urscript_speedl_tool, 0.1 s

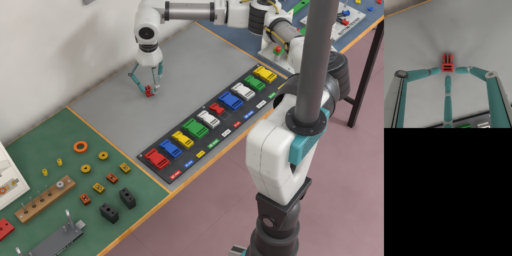R -159 1326 1319, -3 100 6, 100 4 -4, 26, tips 0 -26 199, 23 13 199, -5 3 199. Camera 1362, -1 76 65, 100 1 0

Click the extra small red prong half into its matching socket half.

speedl(in_tool([0.000, -0.005, 0.021, 0.00, 0.00, 0.00]), a=5)
rq_move(216)
set_thumb([0.000, 0.000, 0.000])
set_index([0.000, 0.000, 0.000])
set_middle([0.000, 0.000, 0.000])
